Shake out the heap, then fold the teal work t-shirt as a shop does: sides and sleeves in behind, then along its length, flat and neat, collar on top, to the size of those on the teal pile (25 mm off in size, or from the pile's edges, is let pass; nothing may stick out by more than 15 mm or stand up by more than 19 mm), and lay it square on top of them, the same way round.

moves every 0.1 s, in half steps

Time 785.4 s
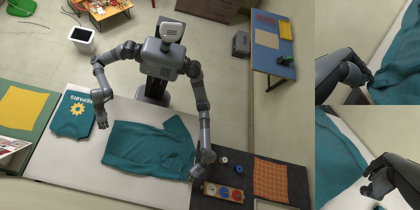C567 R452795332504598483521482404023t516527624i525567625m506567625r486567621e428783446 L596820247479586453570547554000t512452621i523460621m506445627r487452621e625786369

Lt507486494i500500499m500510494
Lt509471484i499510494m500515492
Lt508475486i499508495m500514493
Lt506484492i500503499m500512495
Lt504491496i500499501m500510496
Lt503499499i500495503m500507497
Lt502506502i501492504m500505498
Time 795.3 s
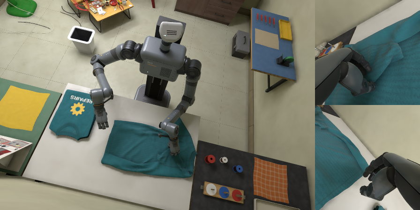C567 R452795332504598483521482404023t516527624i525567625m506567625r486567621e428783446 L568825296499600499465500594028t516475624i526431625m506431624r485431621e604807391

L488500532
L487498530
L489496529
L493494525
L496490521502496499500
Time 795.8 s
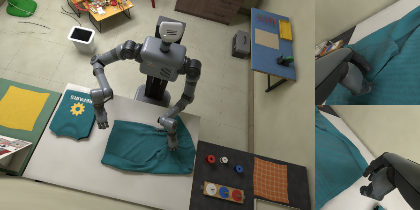C567 R452795332504598483521482404023t516527624i525567625m506567625r486567621e428783446 L565823304499600500464500593028t516475624i526431625m506431624r485430621e604809396

L498486520502494499500
L499478519500496500500
L500472516500496500500
L499468514500494500500
L498464513500494500500
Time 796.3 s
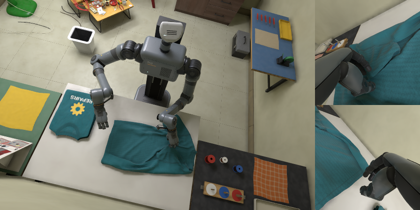C567 R452795332504598483521482404023t516527624i525567625m506567625r486567621e428782446 L565816308499600499459500591028t516475624i526431625m506431624r485430621e602809397

L500462512500496500500
L501468506500496500500
L500476504
L501488502e503496489
L500496500
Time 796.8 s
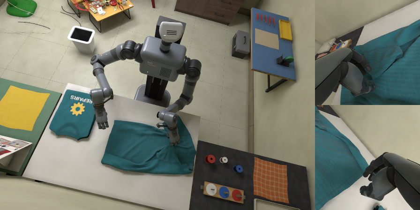C567 R452795332504598483521482404023t516527624i525567625m506567625r486567621e428783446 L565810310499600499457500590028t516475624i526431625m506431624r485430621e601809394

hold
hold
L507496489499508498500t500502500i500498500m500499500r500499500
L518494476499516498500
L527492466497524499500i500499500
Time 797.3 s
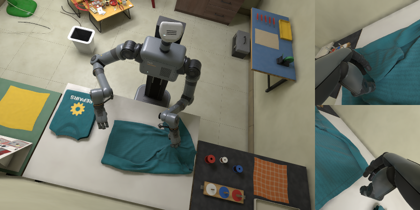C567 R452795332504598483521482404023t516527624i525567625m506567625r486567621e428783446 L567809306500600499465501594030t516477624i526429625m506430624r485430621e603808393

L534490459497530499500m500499500
L535492457497532499500
L532494456496534500500
L533494458496534500500
L534496459496532500500
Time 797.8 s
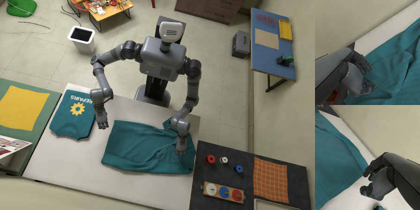C567 R452795332504598483521482404023t516527624i525567625m506567625r486567621e428783446 L577808294500600496496504600031t516477624i526429625m506429624r485430621e612805389

L532498459496532500500
L531498461496532500500
L529498462495532499500
L527500463495532499500
L528502465494532497500
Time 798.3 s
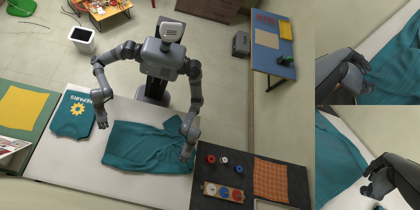C567 R452795332504598483521482404023t516527624i525567625m506567625r486567621e428783446 L585808283499600492527508596031t516477624i526429625m506429624r485430621e620801386

L527502466493532495500
L527506466490530494500
L525510467490530494500
L526512469492530493500
L524514470492532493500
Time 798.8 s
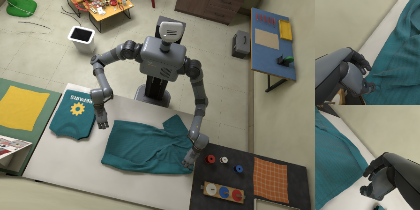C567 R452795332504598483521482404023t516527624i525567625m506567625r486567621e428783446 L592810274502599484555512583031t516477624i526429625m506429624r485430621e626795382

L524516470490532494500
L524518470490530494500
L523520471493530495500
L522520474493530495500
L517518481493524495500
